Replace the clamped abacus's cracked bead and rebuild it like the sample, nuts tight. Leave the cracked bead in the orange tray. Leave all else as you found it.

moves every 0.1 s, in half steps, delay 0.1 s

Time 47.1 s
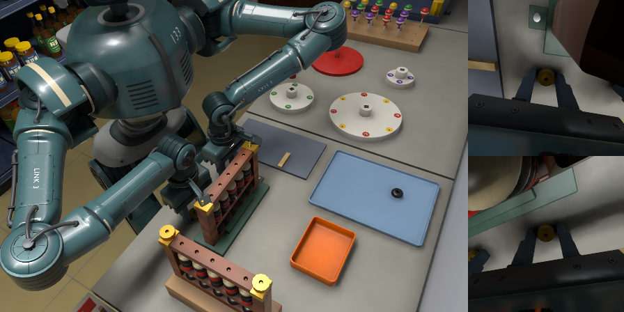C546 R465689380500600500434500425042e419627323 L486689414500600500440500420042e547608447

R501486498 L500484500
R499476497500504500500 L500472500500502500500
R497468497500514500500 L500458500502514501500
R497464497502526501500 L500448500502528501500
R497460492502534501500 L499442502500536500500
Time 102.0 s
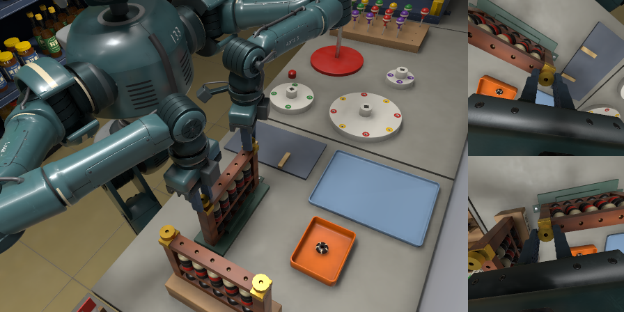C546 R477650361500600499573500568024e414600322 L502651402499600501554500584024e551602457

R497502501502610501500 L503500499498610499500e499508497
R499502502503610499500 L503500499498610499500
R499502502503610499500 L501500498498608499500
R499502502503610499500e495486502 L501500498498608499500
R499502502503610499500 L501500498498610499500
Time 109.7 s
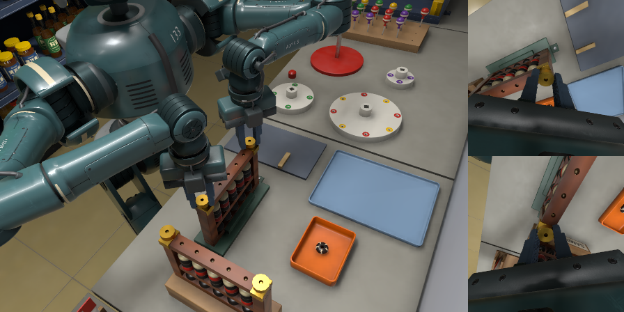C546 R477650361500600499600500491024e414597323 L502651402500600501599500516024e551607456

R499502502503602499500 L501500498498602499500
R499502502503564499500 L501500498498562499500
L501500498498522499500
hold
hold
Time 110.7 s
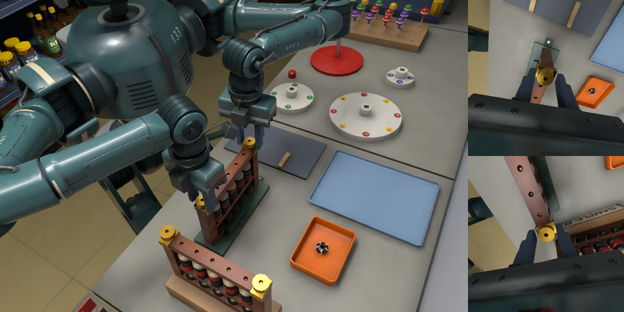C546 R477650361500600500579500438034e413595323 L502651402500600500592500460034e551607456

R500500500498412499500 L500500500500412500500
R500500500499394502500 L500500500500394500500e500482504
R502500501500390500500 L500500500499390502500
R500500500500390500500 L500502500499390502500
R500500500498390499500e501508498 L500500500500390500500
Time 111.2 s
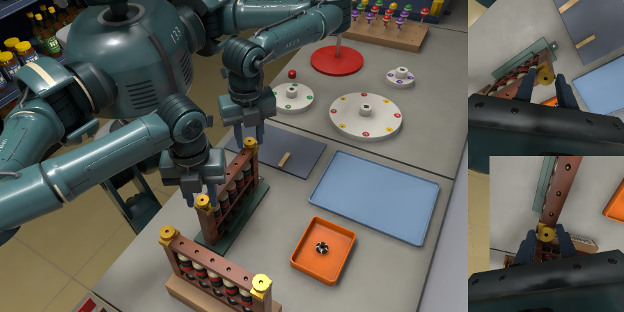C546 R477650361500600500598500519034e413599322 L502651402500600500590501543034e551604457

R500502500498392499500 L500500500500390500500
R500500500500392500500 L498500499500392500500
R500500500500390500500 L500500500500392500500e498482504
R500500500500390500500 L500500500500390500500
R500500500500390500500e501508498 L500500500500390500500
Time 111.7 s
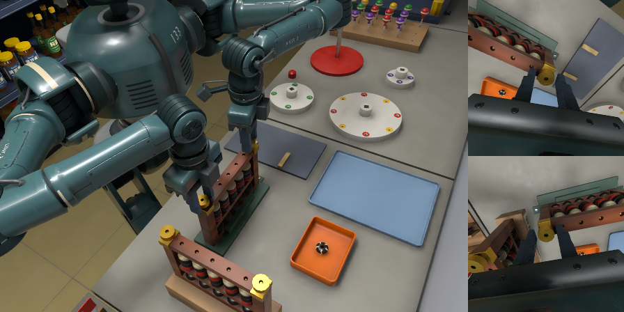C546 R477650361500600500533500594034e414602322 L502651402500600500509500600034e551600458

R502500501500390500500 L500500500499390502500
R500500500498390499500 L500502500499390502500e498482505
R500500500499392497500 L500500500500390500500
R500500500500392500500e498504499 L500500500500392500500
R500502500500390500500 L500500500499392502500
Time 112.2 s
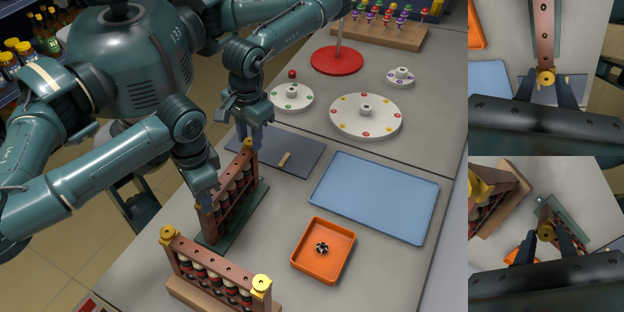C546 R477650361500600500435500576034e414605321 L502651402501600500418501557034e550596459

R500500500500390500500 L502500501499390502500e496478505
R500500500498390499500 L501500498500390500500
R500500500498390499500 L498500499500390500500
R500502500500390500500 L500500500500390500500
R500500500500392500500 L499500502500392500500e494476504
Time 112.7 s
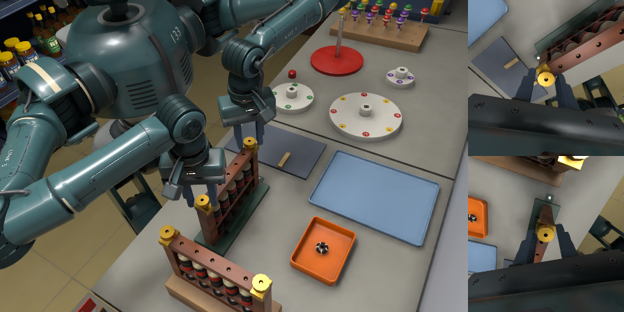C546 R477650361500600500402500481034e415608321 L502651401500600500409500457034e549590459

R500500500498392499500 L500500500499392502500
R500500500498390499500 L500500500499390502500
R500500500500390500500 L500500500500390500500e493476506
R500500500500390500500e502502501 L500500500500390500500
R500500500498398499500 L500500500500398500500
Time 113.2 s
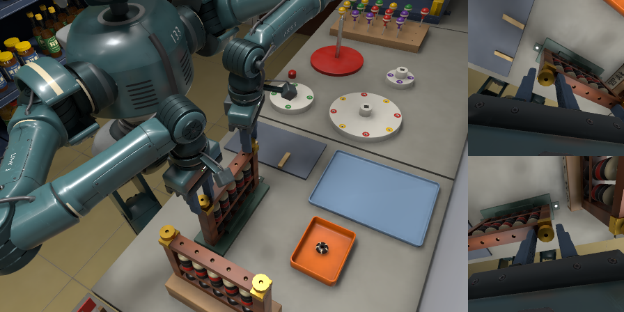C546 R477650361500600500467500406034e415610321 L502651402500600500491500400034e547584460

R500500500498438499500 L500500500500436500500
R500500500500478500500
hold
hold
R500500500500500500478 L500500500500500500478
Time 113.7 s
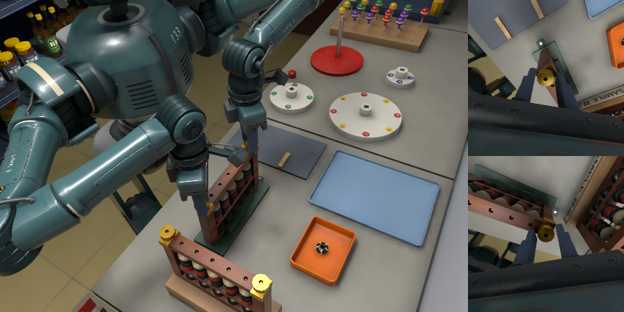C546 R477650361500600500505500400034e416610321 L502651402500600500529500404034e546582460

hold
hold
hold
R500500500500508500500 L500500500500508500500
R500500500500548500500 L500500500500548500500
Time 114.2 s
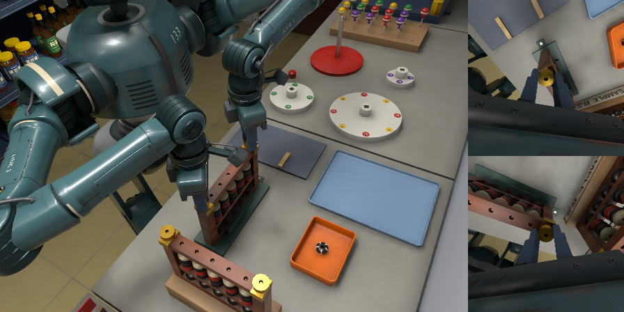C546 R477650361500600500505500400024e416610321 L502651402500600501529501404024e546582460

R500500500502588501500 L500500500500588500500e507516499
R500500500502606501500 L500500500500606500500
R500500500502610501500 L500500500500608500500
R500500500502610501500e496488500 L500500500500608500500e507520499
R500500500502610501500 L500500500500610500500
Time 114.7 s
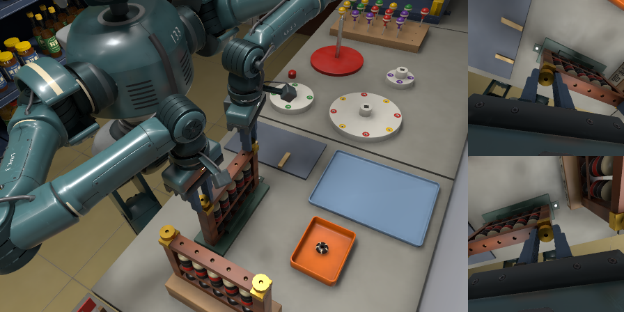C546 R477650361500600499427500432024e415608321 L502651402500600500446500416024e548588460

R500500500502610501500 L500500500500610500500
R500502500503610499500 L500500500500610500500e505518498
R500500500503608499500 L500500500500610500500
R500500500503608499500e494490499 L500500500500610500500
R500500500503610499500 L502500501501610498500
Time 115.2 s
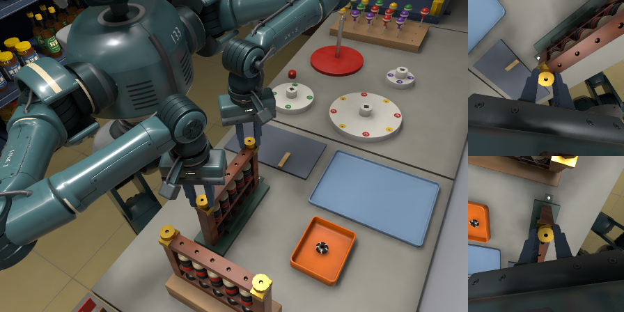C546 R477650361500600500404500529024e415606321 L502651402500600500400500505024e550594459

R500502500502610501500 L502500501501610498500
R500502500502610501500e497488501 L502500501501608498500e503516499
R500502500502610501500 L502500501501608498500
R500502500502610501500 L502500501501610498500
R500502500502610501500 L502500501501610498500e502512496
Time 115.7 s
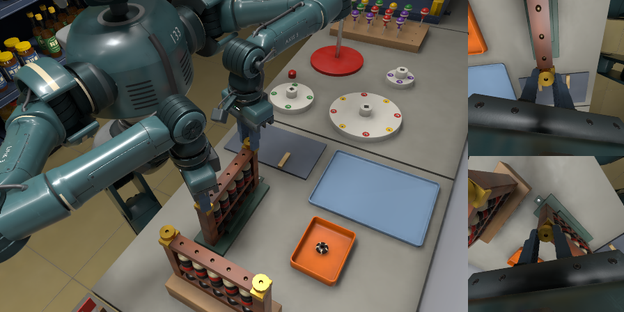C546 R477650361500600500488500599024e414603322 L502651402499600500463500593024e551600458

R500502500502610501500 L503500499499610497500
R500502500502610501500 L503500499499610497500
R500502500502610501500e495486502 L503500499499610497500e502510496
R500502500503608499500 L503500499498610499500
R500502500503608499500 L501500498498610499500
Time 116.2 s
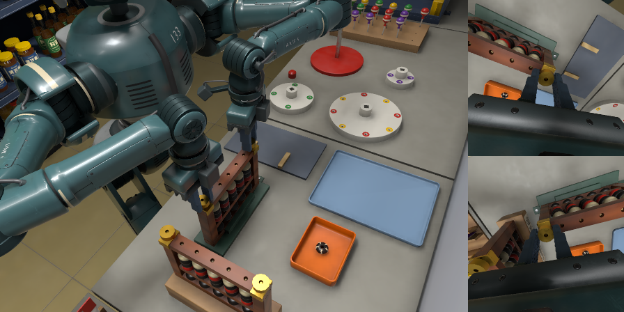C546 R477650361500600499573501568024e414600322 L502651402499600500554500584024e551603457

R500502500503610499500 L501500498498610499500
R500502500502610501500e495486502 L501500498498610499500e501508498
R500502500502610501500 L501500498498610499500
R500502500502610501500 L501500498498610499500
R500502500503602499500 L501500498498602499500
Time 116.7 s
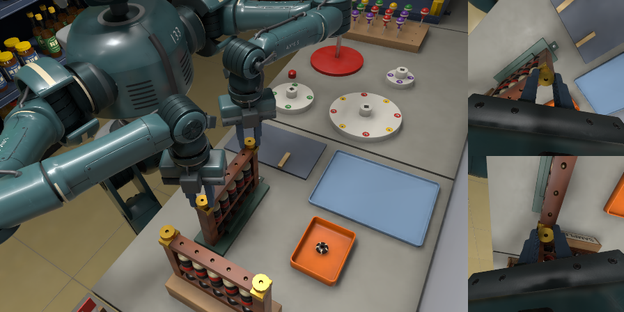C546 R477650361500600499592500461024e413597323 L502651402500600501599500485024e551607456

R500502500501564498500 L501500498498562499500
R500502500500522500500 L501500498498522499500
hold
hold
R500500500500500500510 L501498498498498499510
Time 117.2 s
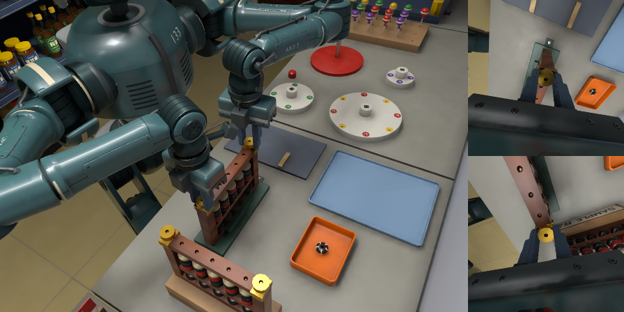C546 R477650361500600500577500437024e413596323 L502651402500600501591500457024e551609456

hold
hold
R500498500500492500500 L499500502500492500500e501494503
R500498500500456500500 L499500502500456500500e499488502
R500500500500418500500 L500500500500418500500
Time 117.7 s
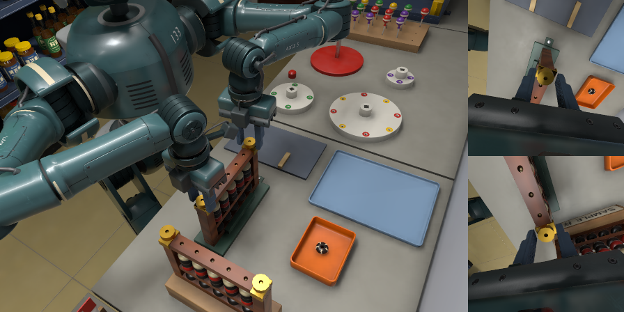C546 R477650361500600500582500442034e413596323 L502651402500600500593500464034e551607456

R500500500500400500500 L500500500500400500500
R500500500500398500500e499506497 L500500500499398502500e500486504
R500500500500398500500 L500502500499398502500
R500500500498396499500 L500500500500398500500
R500500500499396497500 L500500500500398500500
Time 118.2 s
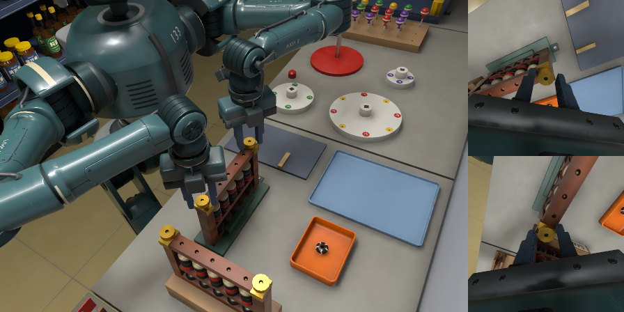C546 R477650361500600500595500532034e414599322 L502651402500600500584500555034e551604457

R500500500500398500500 L500500500500398500500e498482504
R500500500500398500500 L500500500500396500500
R500502500500398500500e500504500 L500500500500396500500
R500500500498398499500 L500500500499398502500
R500500500498396499500 L500500500499398502500e499482506
